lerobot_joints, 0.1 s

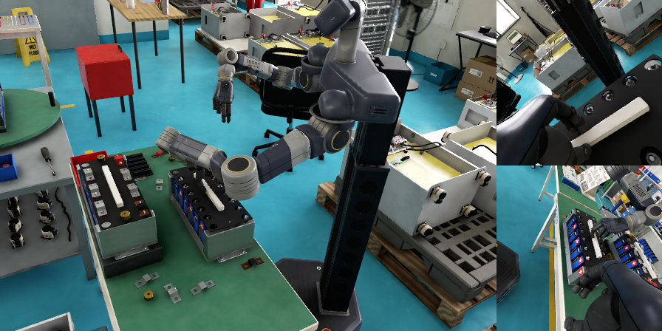R joints 65 70 -69 97 105 -94 -58, 413 -227 234, 0 0 -100, 0 100 0, 35, tips 15 22 125, 24 71 126, 6 72 125, -10 40 66, -22 39 60. L joints 32 78 -90 69 115 -99 -109, 439 138 145, -3 0 -100, 84 54 -3, 13, tips 16 -33 124, 24 -60 125, 7 -61 125, -10 -43 56, -22 -41 51. Torso joints 612. Base. Camera 290 1222 962, 1 -83 -55, -100 -5 6
{"right_j1.pos": 65.0, "right_j2.pos": 70.1, "right_j3.pos": -69.1, "right_j4.pos": 96.7, "right_j5.pos": 104.7, "right_j6.pos": -93.7, "right_j7.pos": -58.2, "right_grip.pos": 36, "right_thumb_x.pos": 15.0, "right_thumb_y.pos": 21.6, "right_thumb_z.pos": 124.6, "right_index_x.pos": 23.9, "right_index_y.pos": 71.5, "right_index_z.pos": 125.9, "right_middle_x.pos": 6.4, "right_middle_y.pos": 71.6, "right_middle_z.pos": 125.4, "right_ring_x.pos": -10.0, "right_ring_y.pos": 40.5, "right_ring_z.pos": 66.3, "right_little_x.pos": -21.5, "right_little_y.pos": 38.9, "right_little_z.pos": 59.6, "left_j1.pos": 32.2, "left_j2.pos": 78.1, "left_j3.pos": -90.4, "left_j4.pos": 68.5, "left_j5.pos": 115.0, "left_j6.pos": -99.4, "left_j7.pos": -109.0, "left_grip.pos": 13, "left_thumb_x.pos": 15.6, "left_thumb_y.pos": -32.7, "left_thumb_z.pos": 124.1, "left_index_x.pos": 23.6, "left_index_y.pos": -60.1, "left_index_z.pos": 125.4, "left_middle_x.pos": 6.8, "left_middle_y.pos": -60.8, "left_middle_z.pos": 124.8, "left_ring_x.pos": -10.0, "left_ring_y.pos": -43.0, "left_ring_z.pos": 56.2, "left_little_x.pos": -21.8, "left_little_y.pos": -41.4, "left_little_z.pos": 50.9, "t1.pos": 611.9, "forward.pos": 0.0, "left.pos": 0.0, "turn_left.pos": 0.0}

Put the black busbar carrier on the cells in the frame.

{"right_j1.pos": 65.0, "right_j2.pos": 70.1, "right_j3.pos": -69.1, "right_j4.pos": 96.7, "right_j5.pos": 104.7, "right_j6.pos": -93.7, "right_j7.pos": -58.2, "right_grip.pos": 36, "right_thumb_x.pos": 14.9, "right_thumb_y.pos": 21.4, "right_thumb_z.pos": 124.7, "right_index_x.pos": 23.9, "right_index_y.pos": 72.2, "right_index_z.pos": 125.9, "right_middle_x.pos": 6.4, "right_middle_y.pos": 71.5, "right_middle_z.pos": 125.4, "right_ring_x.pos": -10.0, "right_ring_y.pos": 40.5, "right_ring_z.pos": 65.8, "right_little_x.pos": -21.3, "right_little_y.pos": 38.8, "right_little_z.pos": 59.6, "left_j1.pos": 32.1, "left_j2.pos": 77.2, "left_j3.pos": -90.7, "left_j4.pos": 68.1, "left_j5.pos": 114.1, "left_j6.pos": -98.8, "left_j7.pos": -109.5, "left_grip.pos": 0, "left_thumb_x.pos": 18.6, "left_thumb_y.pos": -52.8, "left_thumb_z.pos": 117.1, "left_index_x.pos": 21.7, "left_index_y.pos": -47.1, "left_index_z.pos": 120.4, "left_middle_x.pos": 6.0, "left_middle_y.pos": -52.0, "left_middle_z.pos": 120.9, "left_ring_x.pos": -10.1, "left_ring_y.pos": -43.2, "left_ring_z.pos": 56.1, "left_little_x.pos": -21.4, "left_little_y.pos": -41.4, "left_little_z.pos": 50.9, "t1.pos": 612.0, "forward.pos": 0.0, "left.pos": 0.0, "turn_left.pos": 0.0}
